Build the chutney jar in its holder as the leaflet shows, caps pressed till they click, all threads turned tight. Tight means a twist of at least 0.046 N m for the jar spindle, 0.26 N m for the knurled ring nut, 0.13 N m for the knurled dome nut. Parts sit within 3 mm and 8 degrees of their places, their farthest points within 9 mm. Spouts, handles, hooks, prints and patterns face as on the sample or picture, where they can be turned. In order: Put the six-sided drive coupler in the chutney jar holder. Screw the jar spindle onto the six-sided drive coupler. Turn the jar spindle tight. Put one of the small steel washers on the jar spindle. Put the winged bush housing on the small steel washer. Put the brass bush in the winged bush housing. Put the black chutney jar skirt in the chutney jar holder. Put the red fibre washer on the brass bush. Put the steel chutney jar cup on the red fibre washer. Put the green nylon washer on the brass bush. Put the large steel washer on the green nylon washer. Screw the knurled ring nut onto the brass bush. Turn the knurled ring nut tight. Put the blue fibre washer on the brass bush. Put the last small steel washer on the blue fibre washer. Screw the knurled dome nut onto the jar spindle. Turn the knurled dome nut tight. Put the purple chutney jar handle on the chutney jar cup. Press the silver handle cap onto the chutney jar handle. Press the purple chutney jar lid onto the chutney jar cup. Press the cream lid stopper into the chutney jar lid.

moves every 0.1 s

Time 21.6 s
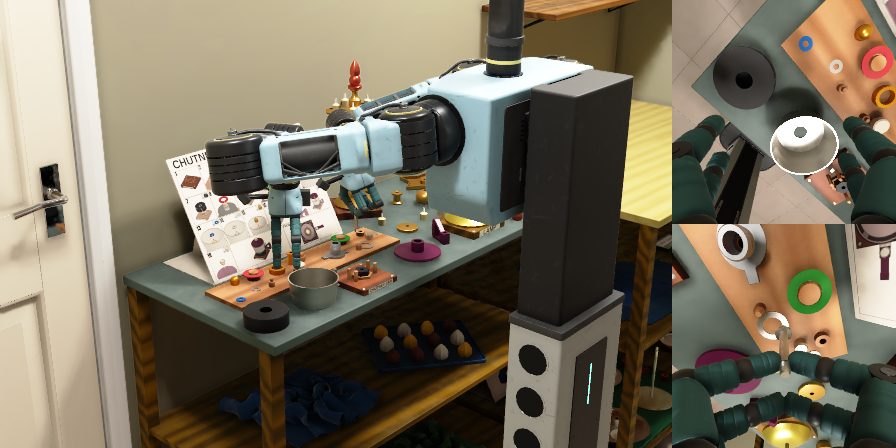C522 R517704780521597513448499586003t519491609i519510609m481506608r481494608e578628784 L478692701500600500491500600101t518559631i519441631m481441631r481559631e465624627

R497499451499435500500
R496499449499435499500
R495500447499435499500
R494499445500435500500
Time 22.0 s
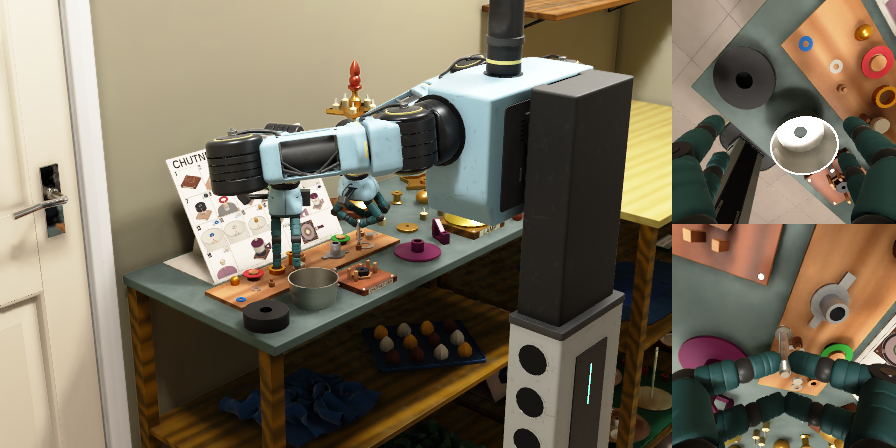C522 R515704765508597524405500531003t519491609i519510609m481506608r481494608e576626784 L478692701500600500491500600101t518559631i519441631m481441631r481559631e465624627

R493499444500435500500
R494499444500437500500
R495500446499441500500
R497500456499452500500
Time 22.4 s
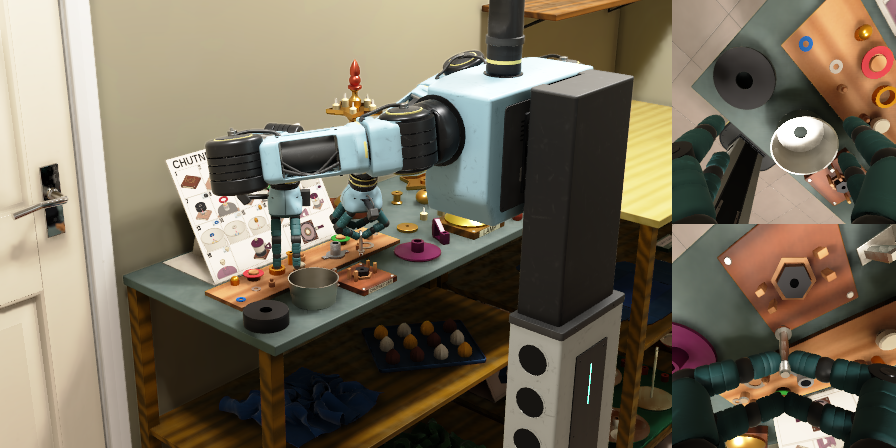C522 R512704747491597523407500462003t519491609i519510609m481506608r481494608e572624781 L477692701500600500491500600101t518559631i519441631m481441631r481559631e465624627

R498500467499465500500
R500499481499480500500
hold
R501499497
